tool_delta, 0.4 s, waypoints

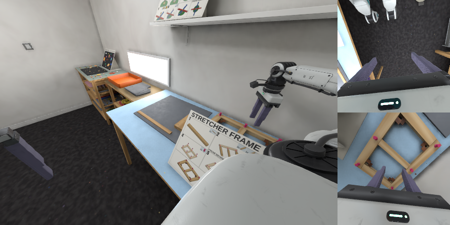R 465 380 475, 0 100 0, 26 0 97, 60. L -331 264 84, 0 100 0, -71 0 -71, 128. Base. Head -45 35. Camera 1351, 0 57 82, 100 0 0

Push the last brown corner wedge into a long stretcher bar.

R516501528500500454485 L500500500 B501500500 E504500
